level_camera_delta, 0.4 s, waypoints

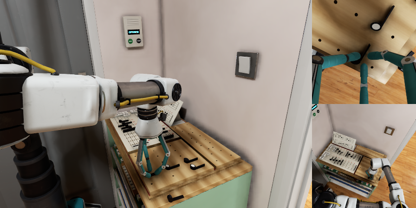R -36 424 509, 0 100 0, 41 0 -91, 17, tips 0 -15 199, 13 7 200, -13 8 200. Base. Camera 1249, -2 34 94, 100 5 0

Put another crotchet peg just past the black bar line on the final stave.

R501511501499500500501t500501501i500500500m501499500 B500500500
